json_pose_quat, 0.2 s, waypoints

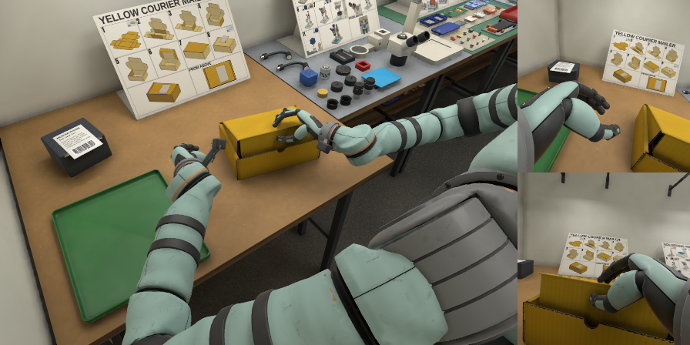R 534 8 110, 61 55 -57, 79 -37 48, 26, tips 14 24 103, 17 57 104, 4 68 105. L 561 207 131, 35 -75 -56, -91 -42 0, 30, tips 13 -18 104, 17 -60 105, 4 -61 106. Base. Camera 49 453 647, 55 -43 -72, -62 -79 0
{"right": {"position": [0.534, 0.008, 0.110], "rotation": [0.025, -0.687, -0.560, -0.463], "gripper": 0.026, "thumb": [0.014, 0.024, 0.103], "index": [0.017, 0.057, 0.104], "middle": [0.004, 0.068, 0.105]}, "left": {"position": [0.561, 0.207, 0.131], "rotation": [0.253, 0.743, -0.476, 0.397], "gripper": 0.030, "thumb": [0.013, -0.018, 0.104], "index": [0.017, -0.060, 0.105], "middle": [0.004, -0.061, 0.106]}, "base": [0.000, 0.000, 0.000]}

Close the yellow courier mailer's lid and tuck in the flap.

{"right": {"position": [0.531, 0.009, 0.108], "rotation": [0.055, -0.734, -0.527, -0.424], "gripper": 0.034, "thumb": [0.013, 0.017, 0.104], "index": [0.017, 0.062, 0.105]}, "left": {"position": [0.562, 0.207, 0.130], "index": [0.017, -0.061, 0.106]}}
